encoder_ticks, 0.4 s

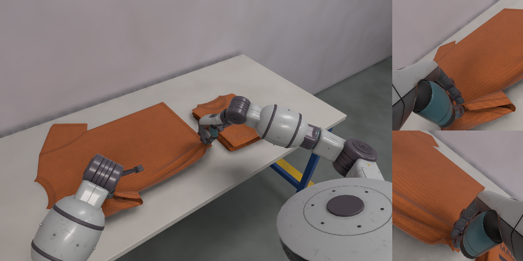R joints 115 30 -74 89 64 -67 27, 878 4 859, -1 0 -100, 85 52 -1, 0, tips 21 55 150, 31 66 153, 6 67 153. L joints 63 67 -4 128 56 -100 50, 627 430 936, -2 -1 -100, -95 -30 2, 0, tips 23 -53 151, 31 -71 155, 6 -66 152. Torso joints 279. Base. Camera -63 347 1792, 72 -22 -66, -26 -97 4
3358,2389,1202,3059,2780,1291,2360,0,21,55,150,31,66,153,6,67,153,2760,2812,2000,3504,2685,910,2614,0,23,-53,151,31,-71,155,6,-66,152,279,0,0,2048

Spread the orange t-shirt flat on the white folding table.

3371,2368,1202,3035,2757,1274,2400,0,24,69,144,29,54,148,6,63,151,2899,2769,1917,3410,2661,877,2574,0,25,-72,143,29,-55,148,6,-62,151,279,0,0,2048
